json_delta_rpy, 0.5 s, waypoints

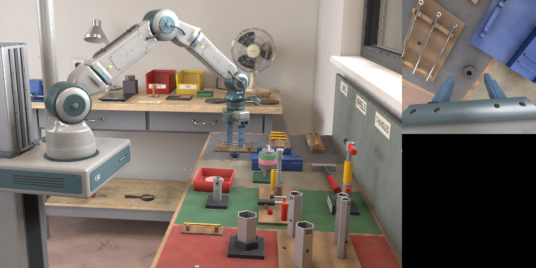R 501 411 60, -1 0 -100, 68 -73 0, 61. Base. Camera 755 -1314 522, -21 95 -24, 98 22 0

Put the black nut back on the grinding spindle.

{"arm": {"position": {"x": -1.0, "y": -1.4, "z": -40.3}, "rotation": {"roll": 0.3, "pitch": -0.6, "yaw": -0.6}, "grip": 0.47}, "base": {"forward": -0.2, "left": 0.0, "turn_left": 0.0}}
